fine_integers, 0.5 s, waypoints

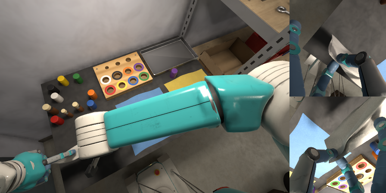R 446 63 179, 15 0 -99, 99 -8 15, 0, tips 0 -9 121, 75 0 122, 0 4 119, -76 0 122. L 466 266 177, 14 -1 -99, 99 -8 14, 0, tips 0 6 120, 76 0 122, 0 -6 119, -76 0 122. Base. Camera 345 18 642, 33 -23 -91, -50 -87 4
44643,6332,17935,22233,20603,1663,30,0,-927,12125,7470,0,12153,0,443,11939,-7567,0,12199,46563,26577,17748,22304,20538,1460,0,0,635,12012,7601,0,12197,0,-641,11905,-7569,0,12186,0,0,0

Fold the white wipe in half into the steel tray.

40884,5803,19187,21879,20304,2128,0,0,-164,11699,7479,0,12145,0,-366,11400,-7532,0,12215,42792,26126,18961,21963,20218,2023,11,0,-5,11625,7591,0,12204,0,421,11253,-7540,0,12144,0,0,0
